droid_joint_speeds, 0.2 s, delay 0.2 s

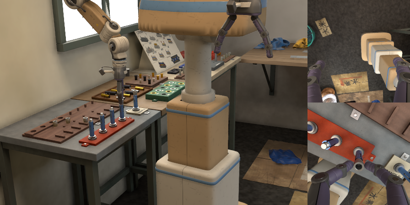R joints -2 74 -102 122 21 -47 -133, -19 -382 97, 1 -1 -100, -85 -52 0, 21, tips 0 -19 146, 0 19 147. L joints 117 48 -102 133 -84 19 -96, 294 285 415, 0 0 -100, 0 -100 0, 126, tips 0 75 146, 0 -74 147. Torso joints 733. Base. Camera 1383 713 641, -79 -53 -30, -54 84 -3

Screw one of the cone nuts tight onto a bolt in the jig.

[0.00, 0.00, 0.00, 0.00, 0.00, 0.00, 0.00, 0.99, 0.000, 0.028, -0.013, 0.000, -0.035, -0.017, 0.00, 0.00, 0.00, 0.00, 0.00, 0.00, 0.00, 0.00, 0.000, 0.000, 0.000, 0.000, 0.000, 0.000, 0.000, 0.000, 0.000, 0.00]
